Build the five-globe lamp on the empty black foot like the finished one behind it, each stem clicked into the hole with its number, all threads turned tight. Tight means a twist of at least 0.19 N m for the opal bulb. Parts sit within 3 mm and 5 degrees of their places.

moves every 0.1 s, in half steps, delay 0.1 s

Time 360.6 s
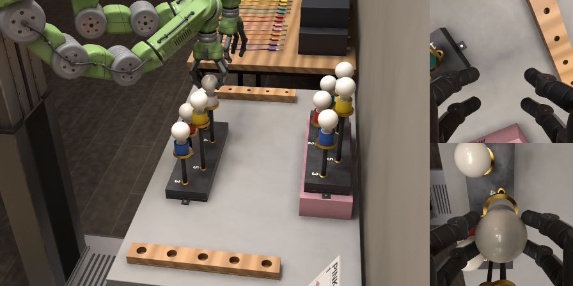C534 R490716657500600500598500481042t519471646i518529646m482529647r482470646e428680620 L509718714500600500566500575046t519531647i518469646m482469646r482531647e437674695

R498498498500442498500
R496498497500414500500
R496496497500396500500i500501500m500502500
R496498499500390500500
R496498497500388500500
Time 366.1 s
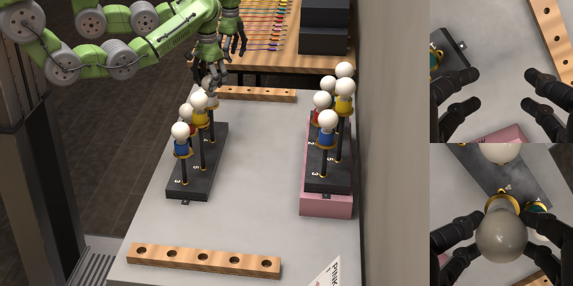C534 R490716657500600500440500580034t519476646i518526646m482527646r482474646e426674619 L509718714500600500566500575046t519531647i518469646m482469646r482531647e436674696

R498496500500612500500
R498496498500612500500
R498496498500612500500
R498496498500612500500
R498496498500612500500e506500501
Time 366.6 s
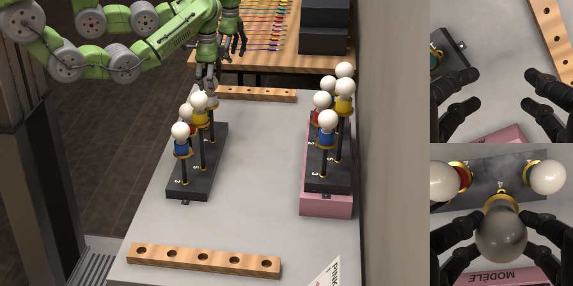C534 R490716658500600500539500592034t519476646i518525646m482526646r482474646e427678620 L509718714500600500566500575046t519531647i518469646m482469646r482531647e436674696

R498496498500612498500
R498496498500608498500t499509498m501489498
R498496498502602500500
R498496498502584500500
R498496498500560500500
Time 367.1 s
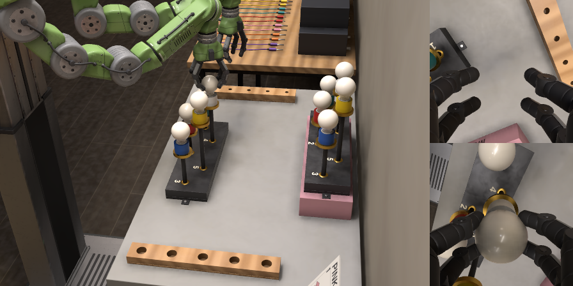C534 R490716658500600500599500515034t519475646i518525646m482527646r482474646e428680620 L509718714500600500566500575046t519531647i518469646m482469646r482531647e436674695

R496496497500532500500
R496496497
R498496498500502498500t500508498i501490498m501490498r501509498
Rt500507498i501492498m501492498r501508498
R496496497t500508498i501491498m501491498r501509498
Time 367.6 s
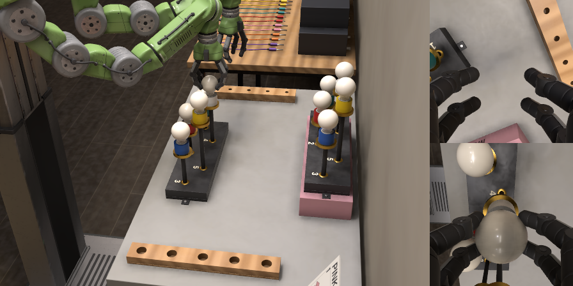C534 R490716658500600500599500486034t519475647i518525646m482526646r482474646e428681620 L510718714500600500566500575046t519531647i518469646m482469646r482531647e436674695

Rt500506498i500492498m500492498r500508498
Rt500502499i500497499m500497499r500503499
Rt500499500i500501500m500501500r500499500
Rt500499500r500499500
Rt500498500i500502500m500502500r500498500
Rt500498500i500502500m500503500r500498500
R496498497500494500500t500496500i500504500m500504500r500496500
R496498497500470500500
